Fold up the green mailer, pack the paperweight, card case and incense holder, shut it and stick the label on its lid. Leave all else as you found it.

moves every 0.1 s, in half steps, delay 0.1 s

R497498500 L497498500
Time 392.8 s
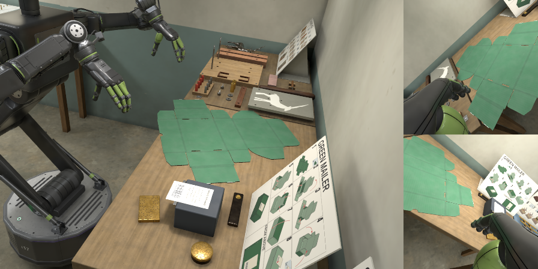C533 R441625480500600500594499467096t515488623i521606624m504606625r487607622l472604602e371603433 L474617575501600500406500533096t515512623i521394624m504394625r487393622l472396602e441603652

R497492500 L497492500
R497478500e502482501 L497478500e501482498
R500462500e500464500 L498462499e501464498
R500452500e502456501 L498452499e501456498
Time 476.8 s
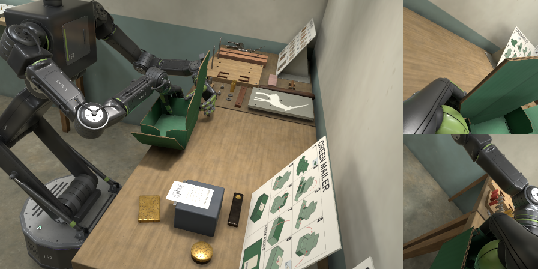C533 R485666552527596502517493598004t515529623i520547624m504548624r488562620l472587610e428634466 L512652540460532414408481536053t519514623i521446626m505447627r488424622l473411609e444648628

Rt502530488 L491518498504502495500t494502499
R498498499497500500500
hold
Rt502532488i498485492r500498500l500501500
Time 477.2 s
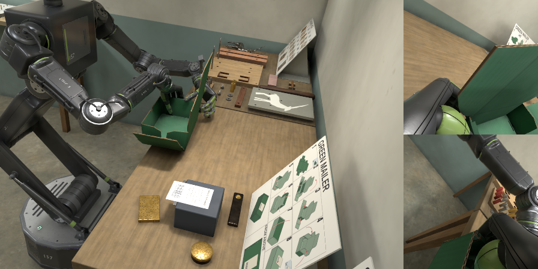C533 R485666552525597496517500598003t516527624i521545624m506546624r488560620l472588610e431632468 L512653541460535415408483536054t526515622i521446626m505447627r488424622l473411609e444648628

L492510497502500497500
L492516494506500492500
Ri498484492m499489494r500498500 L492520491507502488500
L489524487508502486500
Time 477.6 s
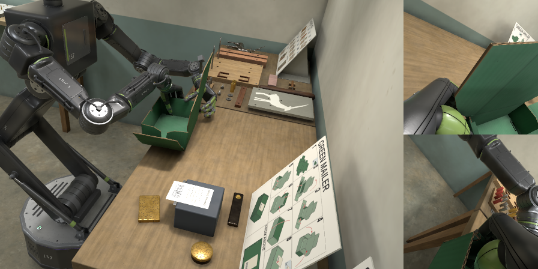C533 R485666552525597496517500599003t516528624i520546624m506546624r488558620l472588610e431632468 L512654540461538416408485536055t528516621i521446626m505448627r488424622l473411609e444648628

L488528486509502487500m500501500
Ri498485492r500498500 L488530486509502484500t485497501m500499500
L487532483509502484500t483497502m500501500
L487532483
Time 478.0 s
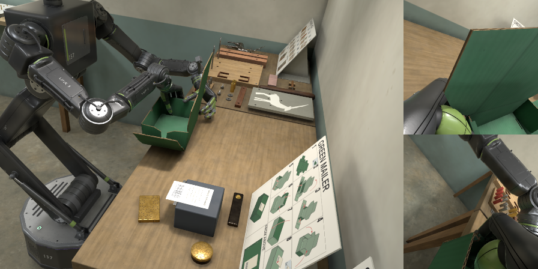C533 R485666552525597496517500599003t516527624i521545624m505545624r488556621l472588610e431632468 L513656539463546419407490536058t536520619i521446626m505448627r488424622l473411609e445647628

R500498497t501532487i498486493r500498499
hold
hold
Rm500489493
L498498499500500500500
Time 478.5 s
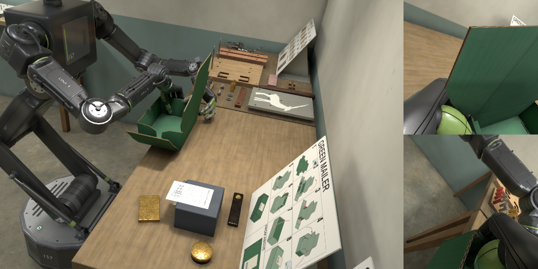C533 R485666552526597496517500598003t517527624i521546624m505545624r488554620l472588610e431632468 L512656538463547420408489537059t537522618i521446626m505449627r488424622l473411609e445647627

hold
hold
hold
hold
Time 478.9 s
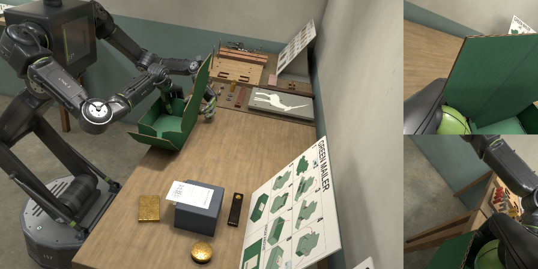C533 R485666552526597496517500598003t517528624i522546624m505545624r488554620l472588610e431632468 L513655538462546420408487536058t529520620i521446626m505449627r488424622l473411609e446647627

Rt500531487i497486493m501488492 L491528498500500490500
L487544498499502484500
L487544498
Ri497487494
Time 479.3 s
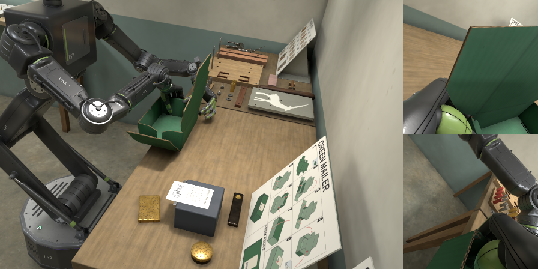C533 R485666552526597496517500599003t517527624i522546624m504545624r488554620l472588610e431632468 L513656539464547419407491537058t541520618i521446626m505449627r488424622l473411609e445648627

L486532495502500491500
hold
hold
Rt499524493i498491496m501491494
Rt499509498i499497499m500497498l500501500
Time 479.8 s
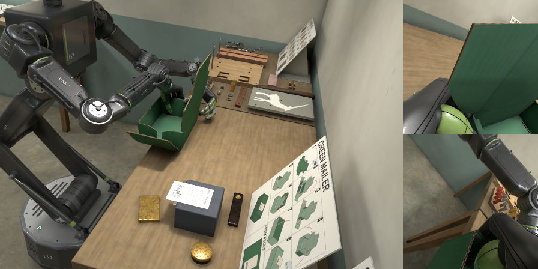C533 R485666552525597496517500599003t517527624i521546624m504545624r488554620l472588610e431632468 L513657539464547419407491537058t541520618i521446626m505449627r488424622l473411609e445648627

Rt500499500i501501500m500501500r500501500
Rt500497499i501503501m500503500r500504500l500503499
Rt500496499i501508502m500505500l500505498
Rt499487499i501529501m500526502r500512501l499513494
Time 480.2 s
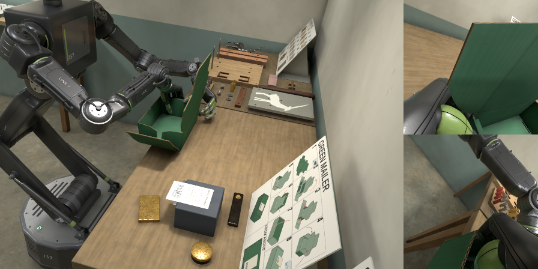C533 R485666552526597496517500599007t517524624i521546624m504547624r488555620l472589609e431632468 L513657539464547420407491537058t541520618i521446626m505449627r488424622l473411609e445648627

Rt499488500i501529499m500523501r500511501l500510495
Rt499495501i500517499m500513500r500511501l501505498
Rt500504500i499504499m500505499r500507501l501498501
Rt500508500m500503500
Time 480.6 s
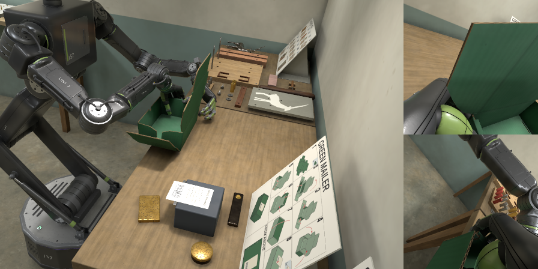C533 R485666552526597496517500599044t515513624i522574625m504570625r488568621l472601604e431632468 L512657538464547420407491537058t541520618i521446626m505449627r488424622l473411609e445648627

Rl500495502
Rl500493503
Rl500491503
Rr500501500l500491502
